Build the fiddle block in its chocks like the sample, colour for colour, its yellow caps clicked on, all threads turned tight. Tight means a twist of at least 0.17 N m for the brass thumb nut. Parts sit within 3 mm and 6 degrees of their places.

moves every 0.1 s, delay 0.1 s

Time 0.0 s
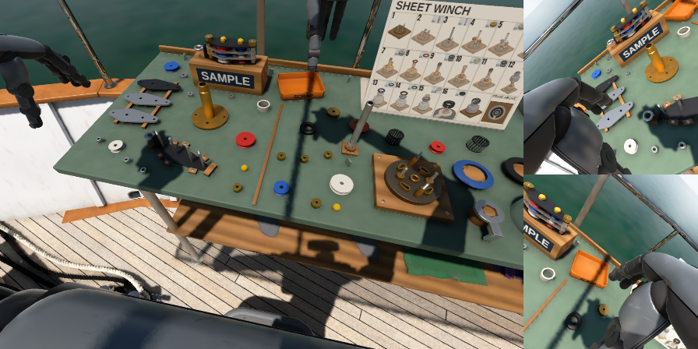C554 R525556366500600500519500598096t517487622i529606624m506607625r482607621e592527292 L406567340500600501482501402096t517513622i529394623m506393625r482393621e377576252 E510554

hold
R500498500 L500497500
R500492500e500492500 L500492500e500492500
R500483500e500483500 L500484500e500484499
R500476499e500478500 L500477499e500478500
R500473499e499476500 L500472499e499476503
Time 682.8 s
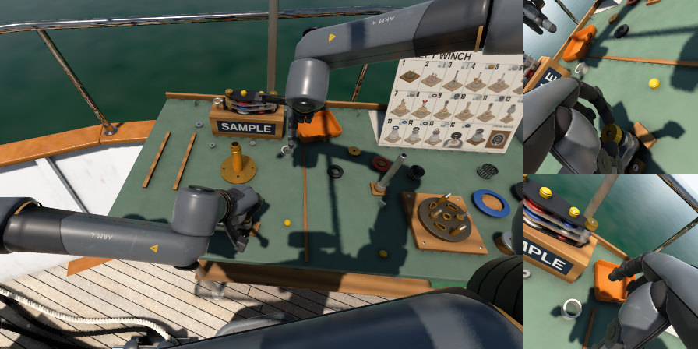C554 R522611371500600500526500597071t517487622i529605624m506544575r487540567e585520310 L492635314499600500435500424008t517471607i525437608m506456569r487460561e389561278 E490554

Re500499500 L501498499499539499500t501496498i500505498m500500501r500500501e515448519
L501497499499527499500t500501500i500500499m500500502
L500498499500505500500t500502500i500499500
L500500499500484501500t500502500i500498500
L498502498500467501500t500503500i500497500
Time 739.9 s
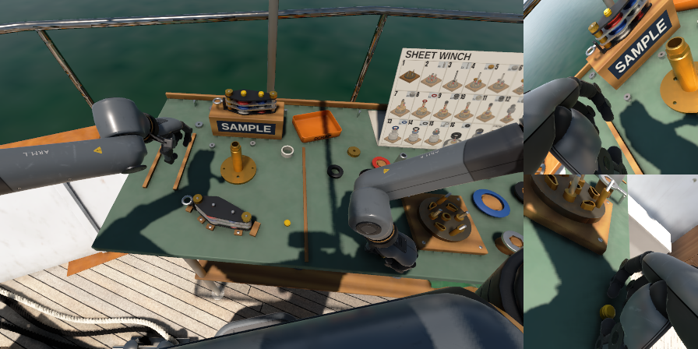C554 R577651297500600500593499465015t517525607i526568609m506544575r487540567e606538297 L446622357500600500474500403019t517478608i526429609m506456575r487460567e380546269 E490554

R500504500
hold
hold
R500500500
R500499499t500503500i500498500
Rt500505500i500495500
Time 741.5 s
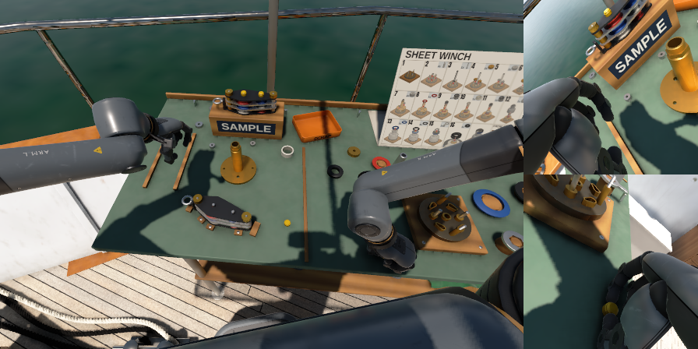C554 R577652296500600500593499464005t518530607i525559608m506544572r487540564e606539298 L446622357500600500474500403019t517478608i526429609m506456575r487460567e380546269 E490554

R499482500t500505499m500500497r500500497
R495472502500498500500i499495498m500500497r500500497e506482489
R489467506500494500500m500500497r500500497
R476477513500489500500t501505499m500500497
R464490520500484500500m500500497r500501498
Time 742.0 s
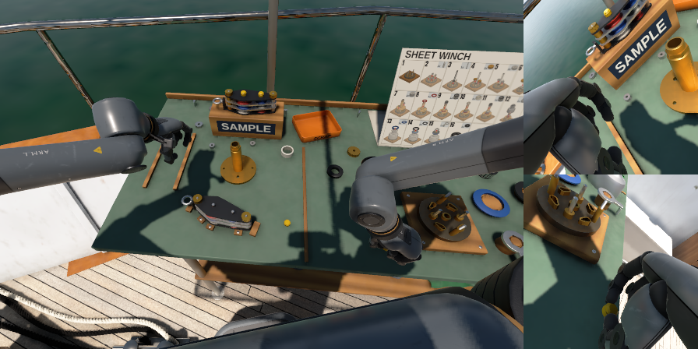C554 R573640298500600500595500470004t517531607i525558609m506544568r487540559e608533294 L445622358500600500474500403019t517478608i526429609m506456575r487460567e380546269 E490554

R458496523500482500500
R457497523500482500500t502505498m500500497r500501499
R457496520500481500500t502504498i500496498m500501498r500501499
R458494518500481500500t501502499i500497499m500500501r500501500
R458492517500482500500m500500503r500500502e464498522
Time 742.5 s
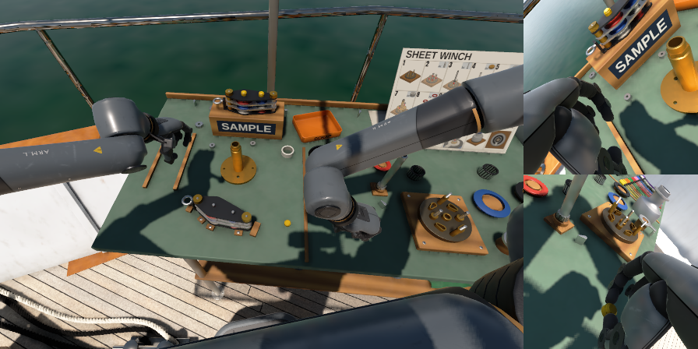C554 R551637310501600500600499504005t517531608i525559609m506545564r487542557e592534310 L446622357500600500474499403019t517478608i526429609m506456575r487460567e380546269 E490554

R458491517500482501500e465497517
R457491516501481501500m500500502r500500502e466495515
R457491515501481500500e467497513
R456490513500481500500e467497511
R456490511500482500500t501503499e468497508
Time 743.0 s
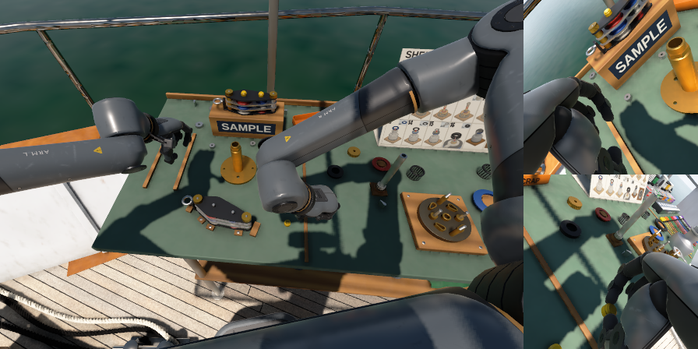C554 R528632319501600500593499537005t517530608i525558609m506544567r487542560e573533319 L446622357500600500474499403019t517478608i526429609m506456575r487460567e380546269 E490554

R455490510500482501500e468496506
R455491509500481501500
R455494507500481501500
R454497505500481501500
R454498502500482500500t501504498i500496498m500500499r500500499
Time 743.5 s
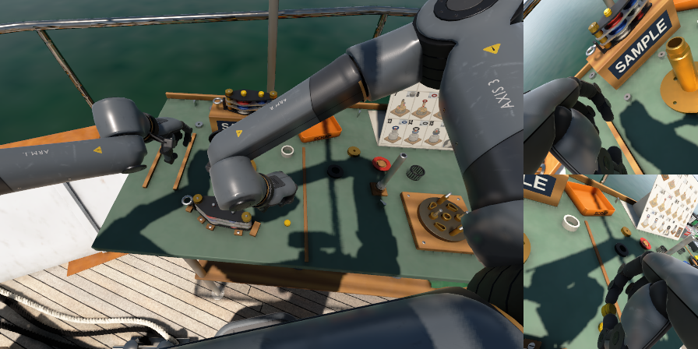C554 R504628324500600500574500567005t517530608i525558609m506544567r487542560e556531323 L446622357500600500474500403019t517478608i526429609m506456575r487460567e380546269 E490554

R454499501501482500500
R453500501501481501500m500500498r500500498
R454500500500481501500t501505498m500500498
R456498500500483501500i500495497m500500498r500501498
R460498499500485501500t501506498
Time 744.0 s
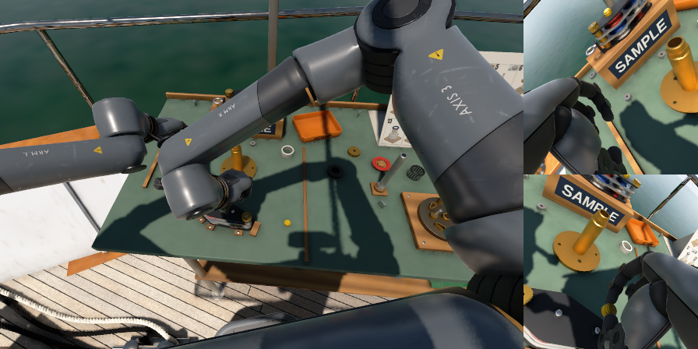C554 R479628324501600500547500588005t517530607i525558609m506545565r487542558e539533322 L446622357500600500474499403019t517478608i526429609m506456575r487460567e381546269 E490554

R475506500500490500500i499494497
R489514500500495501500m500500499
R498512500i500495498
Rt502504499i500496499
R501501500500500500500i500497499m500500502r500499502
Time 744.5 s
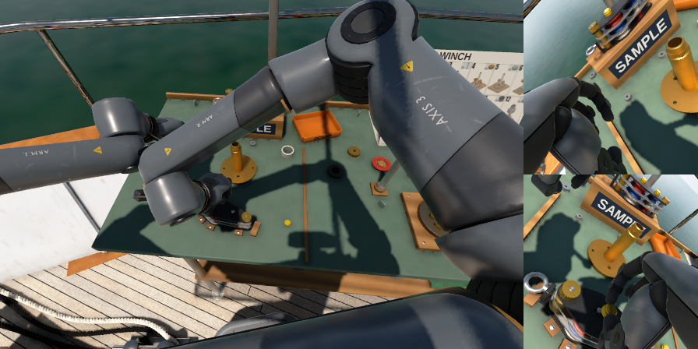C554 R469631324500600500536500593004t517531607i525558609m506545564r486543557e531535321 L446622357500600500474499403019t517478608i526429609m506456575r487460567e380546269 E490554

Rt501503499m500500503r500499503
Rt501504499i500496498m500500503
R499502500t501506498i500494497m500500501r500500501
R499504502m500500499r500500498
R499504503500501500500t501507497i499493496m500500498r500501498
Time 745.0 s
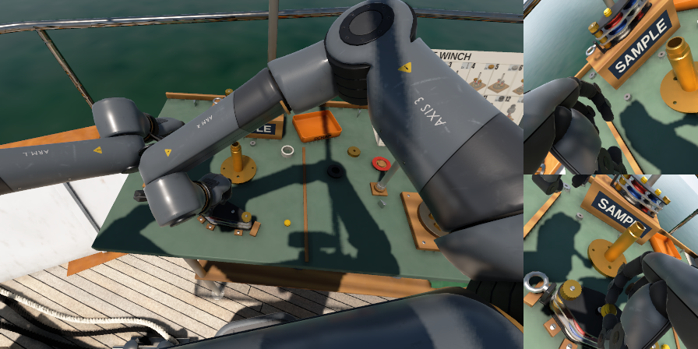C554 R469632324500600500536500593004t517530608i525558610m506544566r487542560e531536321 L446622357500600500474500403019t517478608i526429609m506456575r487460567e380546269 E490554

R498504502m500500498r500501498
R498505502
R500505502t502506498i500494497m500501499r500500499
R502504502
R502504501
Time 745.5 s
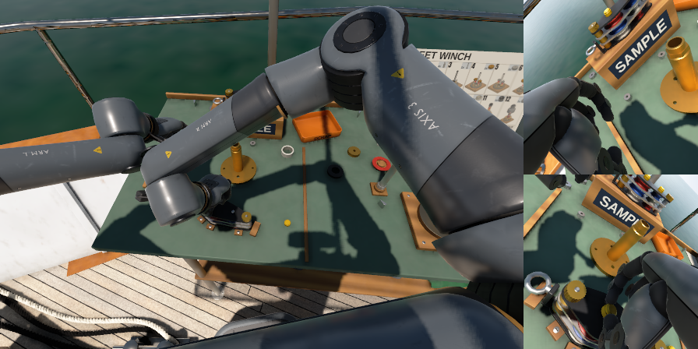C554 R469635326500600500537500593005t517530608i525558609m506545564r486543557e530538321 L446622357500600500474500403019t517478608i526429609m506456575r487460567e381546269 E490554

R501505500
R500505500
R500505500t501507497
R500500500
Rt502508497i500493497
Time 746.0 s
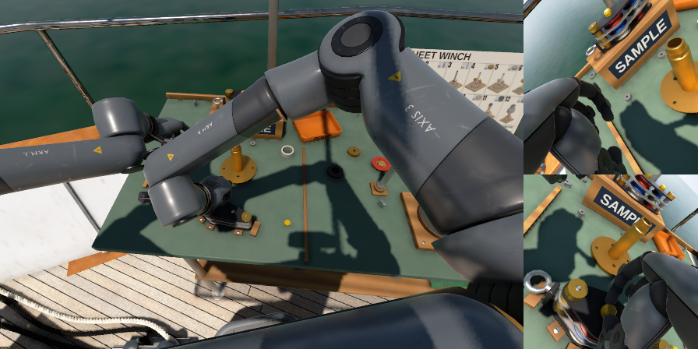C554 R469636326500600500537500593005t517530608i525558609m506545564r486543557e529539321 L446622358500600500474500403019t517478608i526429609m506456575r487460567e380546269 E490554

R500500500
hold
hold
hold
Rt501506498i499495497
Rt500502499i500498499
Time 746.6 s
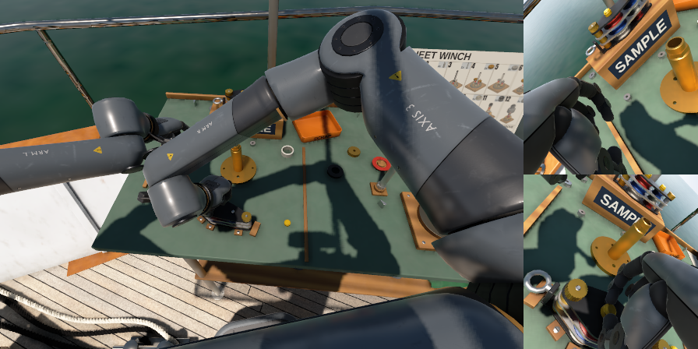C554 R469636326500600500537500593005t517530608i525558609m506545564r486543557e529539321 L446622357500600500474500403019t517478608i526429609m506456575r487460567e380546269 E490554

Rt500499500i500501500
Rt500498500
Rt500498500i500502500
Rt500497500i500503500
Ri500503500
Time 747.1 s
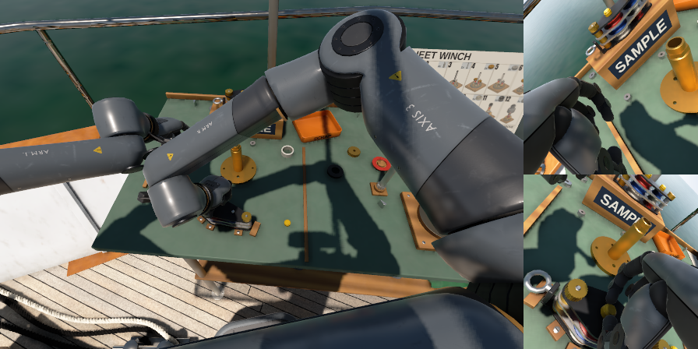C554 R469636326500600500537500593008t517528608i525560609m506545564r486543557e529539321 L446622357500600500474500403019t517478608i526429609m506456575r487460567e380546269 E490554

Rt500499500i500504500m500499504r500499503
R500499500t500502500m500500506r500499505
Rm500500506r500499505
R500498500m500500506r500499505
R501496499r500499505
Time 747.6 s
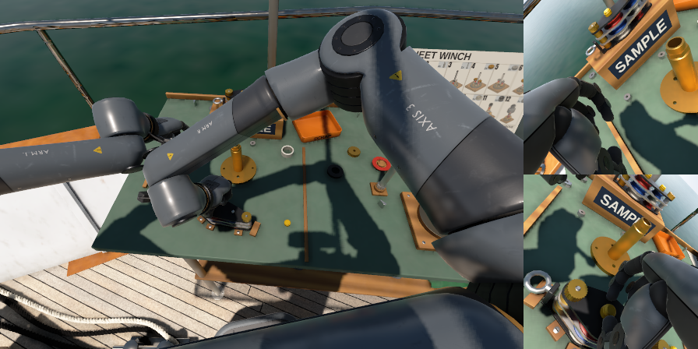C554 R469636326500600500537500593010t517528608i525564609m506545570r487541562e529538321 L446622357500600500474500403019t517478608i526429609m506456575r487460567e380546269 E490554

R501494499t501502500i500497500m500499504r500499504
R501492499t501501500i500498499m500499502
R500491499t501505498i500495497m500499499r500500499
R500494499t500501500i500499500m500500501r500500501
Rt500502499i500497499m500500499r500500499
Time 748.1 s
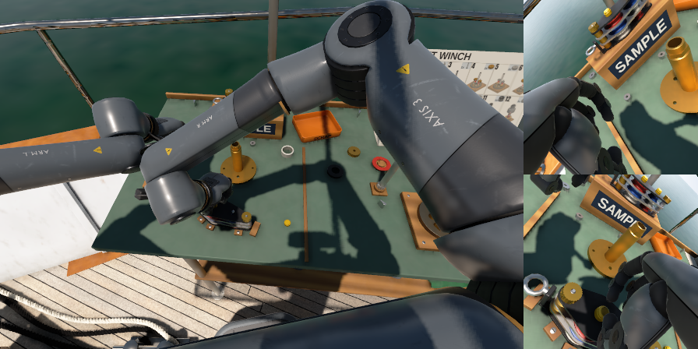C554 R469632326500600500537500593004t518532607i525560608m506543574r487540566e530536321 L446622357500600500474500403019t517478608i526429609m506456575r487460567e380546269 E490554

Rt499499501i500501501m500500501r500500501
Rt500501500i500499500
Rt501504499i500496499m500500498r500500498
Rt500504500i500496500m500500501r500500501
Rt500504501i500496501m500500501r500500501
Ri500497501
Rt500503500i500496500
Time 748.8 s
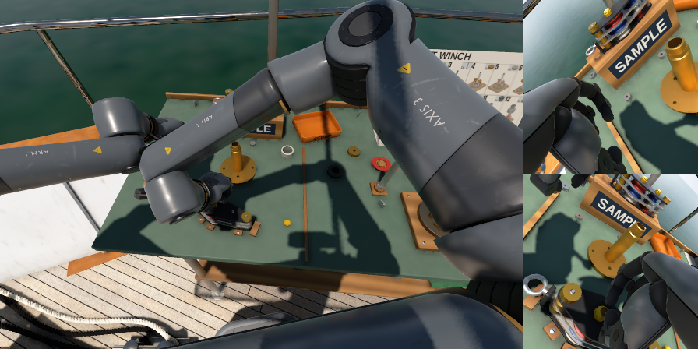C554 R469632325500600500537500593000t518536607i525556608m506543575r487540567e530536321 L446622357500600500474500403019t517478608i526429609m506456575r487460567e380546269 E490554

Rt500504500i500495500
Rt500504500
Rt500504500i500498500
R500501500t500502498i500497498m500500499r500500499
R500503500t500502498m500500497r500500497
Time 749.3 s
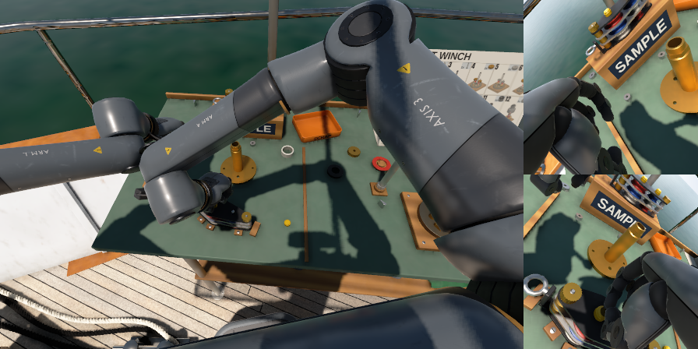C554 R469632325500600500537500593000t517540608i524551609m506544575r487540567e530536321 L446622357500600500474500403019t517478608i526429609m506456575r487460567e380546269 E490554

R500505500
R500507500m500500497r500500497
R500508500m500500497r500500497
R501508500r500501498
R501510500t501506498i499494497
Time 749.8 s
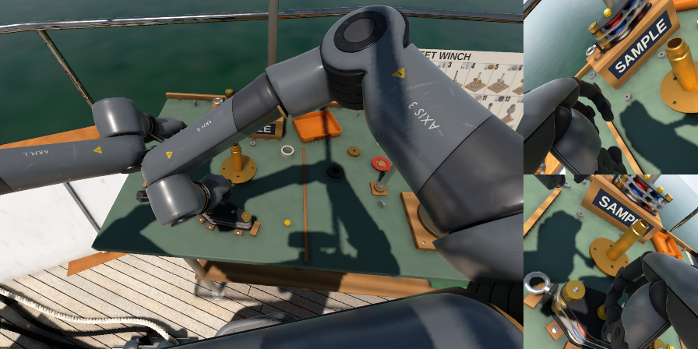C553 R469635326500600500537500593000t517540606i524550608m506544570r487540562e530538321 L445622358500600500474500403019t517478608i526429609m506456575r487460567e380546269 E490554

R500512500t502509497i499492496m500500498r500501498
R500513500t502510497i499491496m500500497r500500497
Rm500500497r500500497
R501512500m500500497r500501497
R501513500499500499500
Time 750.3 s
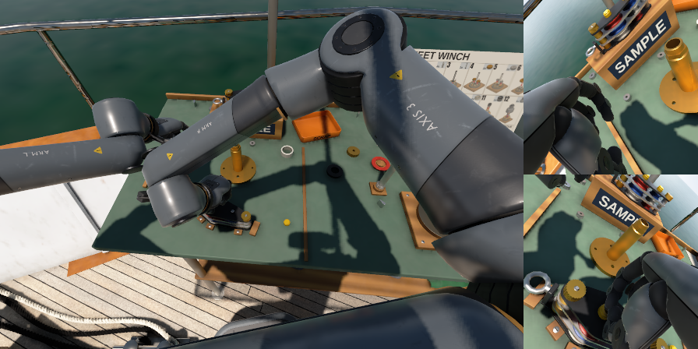C553 R468635326499600501537499593000t516541605i524549607m506544566r487542558e529538322 L445621358500600500474500403019t517478608i526429609m506456575r487460567e380546270 E490554

hold
Rm500501498r500501499
R501511500
R501503500
R501494500
R504480499t502503499i500498498m500500502r500499502
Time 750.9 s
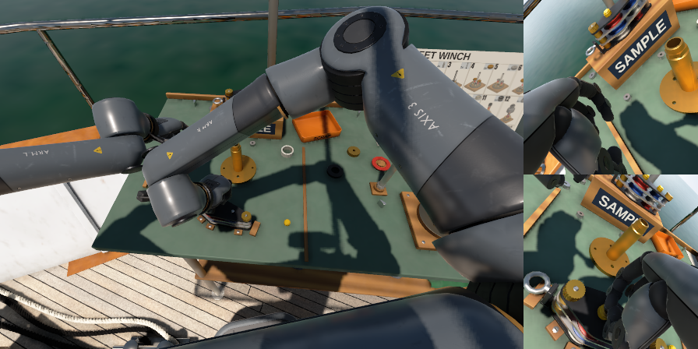C554 R469635326500600500537500593000t516541606i524549608m506545563r486543557e530538321 L446622358500600500474500403019t517478608i526429609m506456575r487460567e380546269 E490554

R510470498500502500500t502492500i501510500m500500506r500497506
R526481495500505500500t501484501i501517501m500498508r500499507
R541497493500508500500i502516501m500499508r500498507
R549504493500510499500t500490501i501510501m500500506r500499505
R551502493500510499500
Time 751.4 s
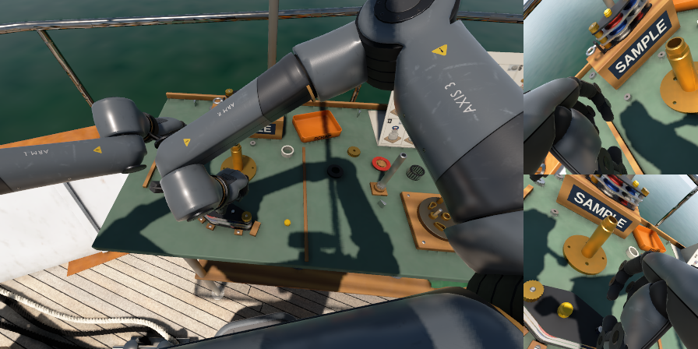C553 R482627324500600500545500589011t517527607i526566609m506543573r487540565e538531322 L446621358500600500474500403019t517478608i526429609m506456575r487460567e380546269 E490554

R551501492500510500500
R550502492500510500500
R546513492500509499500
R540524494500508499500
R532531495500507499500
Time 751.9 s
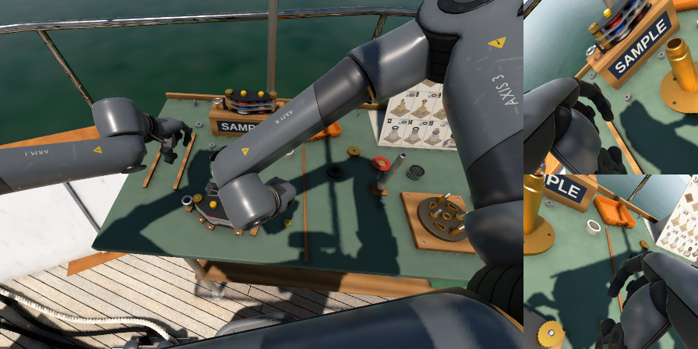C554 R510633319500600501561500579015t517524608i526568609m506544575r487540567e557531323 L445621358500600500474500403019t517478608i526429609m506456575r487460567e380546269 E490554

R525532497500506500500
R515527498
R507520499
R502511499
hold
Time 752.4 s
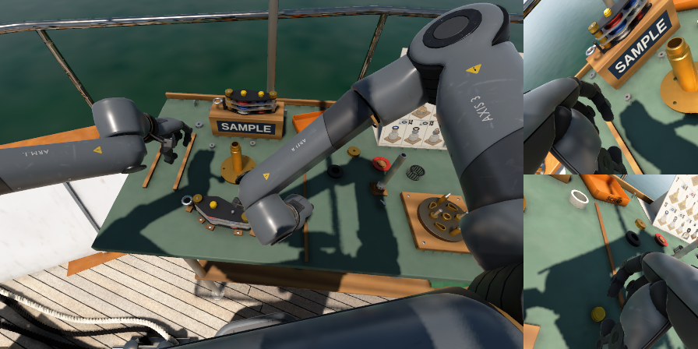C554 R517645318500600500565500576015t517524608i526568609m506544575r487540567e559538323 L445622357500600500474500403019t517478608i526429609m506456575r487460567e380546269 E490554

R499500500
hold
R500500500
R501502501
R501504502
R501504502
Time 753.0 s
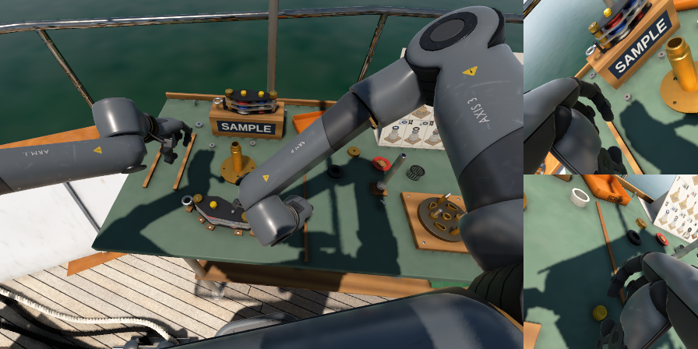C554 R517645318500600500565500576015t517524608i526568609m506544575r487540567e559539323 L446622357500600500474500403019t517478608i526429609m506456575r487460567e380546269 E490554

R501504501
R501505501
R501505500
R501505500
R500505500
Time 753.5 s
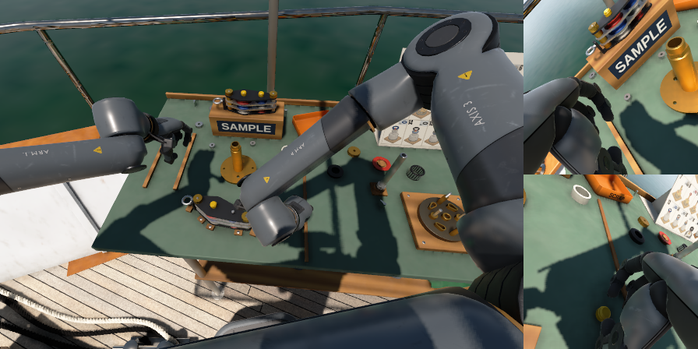C554 R518648319500600500565500576015t517524608i526568609m506544575r487540567e559540324 L446622357500600500474500403019t517478608i526429609m506456575r487460567e380546269 E490554

R500505500499501500500
R500505500
R500505500500500500500
R500505500
R500504500
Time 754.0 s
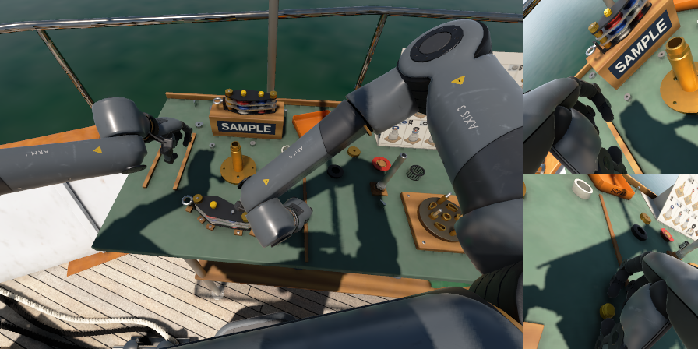C554 R518651319500600500565500576015t517524608i526568609m506544575r487540567e558542324 L446622357500600500474499403019t517478608i526429609m506456575r487460567e380546269 E490554

R500504500
R500503500
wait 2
R500500500
R500499500t500503500i500498500
Rt500505500i500495500
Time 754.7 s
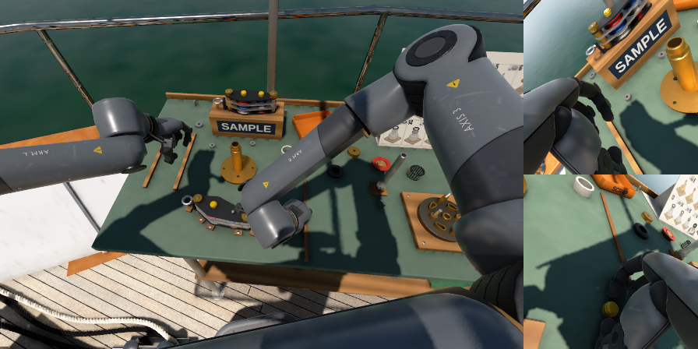C554 R518652319500600500565500576015t517524608i526568609m506544575r487540567e558543324 L446622357500600500474500403019t517478608i526429609m506456575r487460567e380546269 E490554

hold
Ri500495500
Rt500502500i500495500
Ri500495500
Rt500502500i500495500
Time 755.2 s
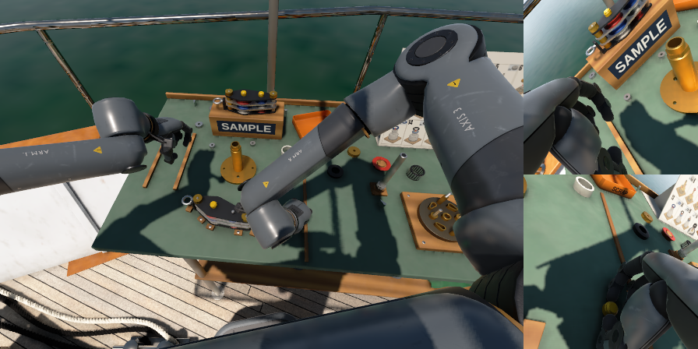C554 R518652319500600500565500576006t517530608i525560609m506544575r487540567e558543324 L446622357500600500474500403019t517478608i526429609m506456575r487460567e380546269 E490554

Rt500500499i500499499
Rt501502498i500498498m500500497r500500498
Rt501504498i500497497r500500497
R500499500i500497498m500500497r500500497
R500491500t501505499i500495499m500500497r500500497
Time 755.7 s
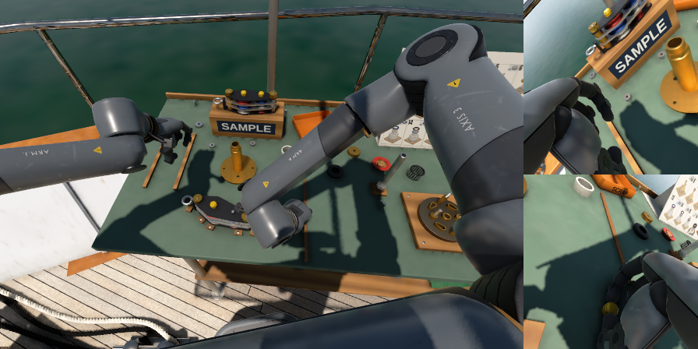C554 R518652319500600500565500576005t517530607i525559608m506544572r487540564e558543324 L446622357500600500474500403019t517478608i526429609m506456575r487460567e380546269 E490554

R499481500m500500497r500500497
R495468500500498500500m500500497r500500497
R488459500500496499500t501506498i500494497m500500497r500500497
R475457500500493499500m500500497r500500497
R463462499500490500500
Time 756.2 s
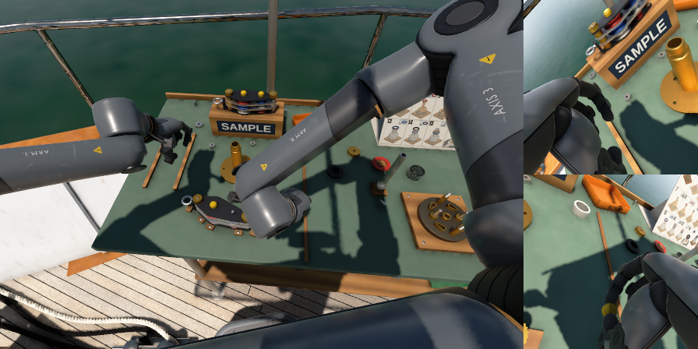C554 R514637319500600500562500578004t517530607i525558609m506544568r487540560e559534323 L445622357500600500474499403019t517478608i526429609m506456575r487460567e380546269 E490554

R453475500500488500500t501506498m500500497r500501498
R447487500500486500500
R447494500499485500500
R452498500500487500500m500501499r500501499
R470508500500492501500
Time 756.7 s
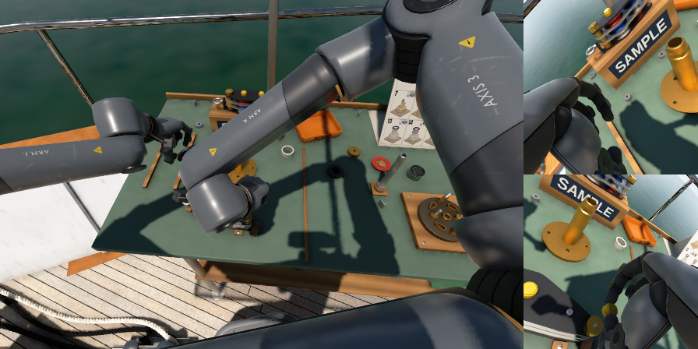C554 R488627319501600500542500591004t517531607i525558609m506544564r487541557e546529322 L446622357500600500474499403019t517478608i526429609m506456575r487460567e381546269 E490554

R488516500500496501500
R498513501
hold
hold
hold
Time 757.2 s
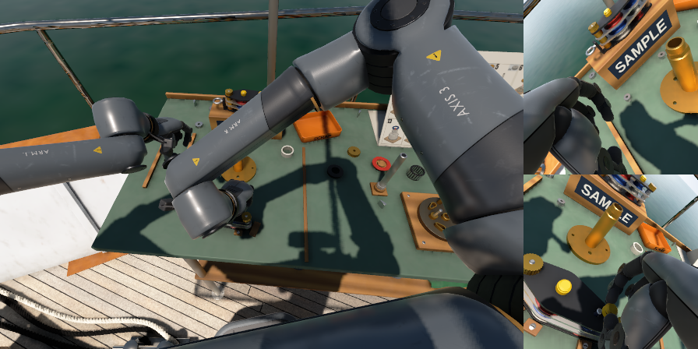C554 R482632319501600500537500593005t517531607i525558609m506545564r487542557e538533322 L446622357500600500474499403019t517478608i526429609m506456575r487460567e380546269 E490554

Rt502507498i500493497r500501500
R499502500t502511496i499490494
R499504501i499489494
R498505502t502512495
R498505502500501500500t503512495
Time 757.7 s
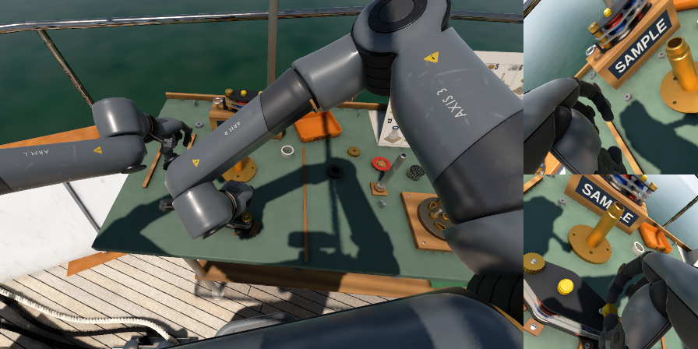C554 R482633320500600500537500593004t516531608i525558609m506545564r486543557e538533322 L446622357500600500474499403019t517478608i526429609m506456575r487460567e380546269 E490554

R498505502
R500505501
R501504501
R501504501
R501505501
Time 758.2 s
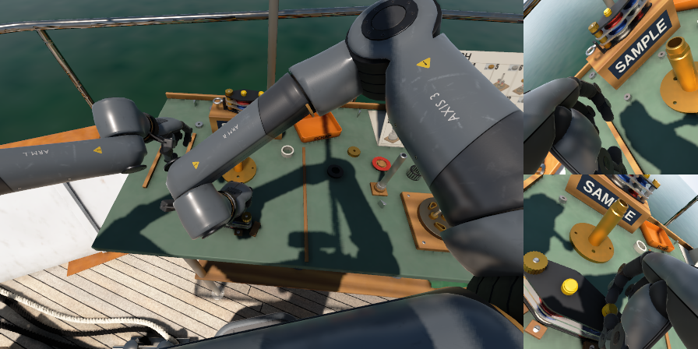C554 R481635321500600500537500593004t516531608i525558609m506545564r486543557e537535322 L446622357500600500474500403019t517478608i526429609m506456575r487460567e380546269 E490554

R501505500
R500504500
R500500500
hold
hold
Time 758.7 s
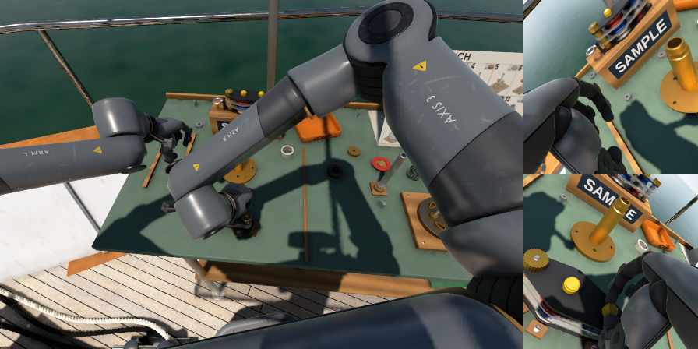C554 R481636321500600500537500593004t516531608i525558609m506545564r486543557e537536323 L446622358500600500474500403019t517478608i526429609m506456575r487460567e380546269 E490554

hold
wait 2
Rt503510496
R501500500t501505498i499495497
Rt500499500i500501500
hold
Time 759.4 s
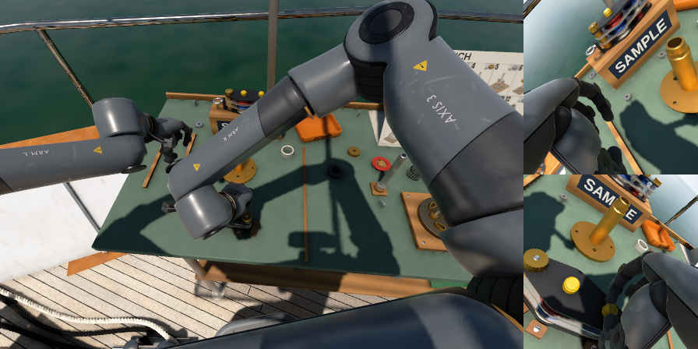C554 R482636321500600500537500593004t517531608i525558609m506545564r486543557e537536322 L446622357500600500474500403019t517478608i526429609m506456575r487460567e380546269 E490554

Rt500498500i500502500
Rt500498500i500502500
Rt500497500i500503500
Ri500503500m500500501r500500501
Rt500501500i500503500m500499505r500499505
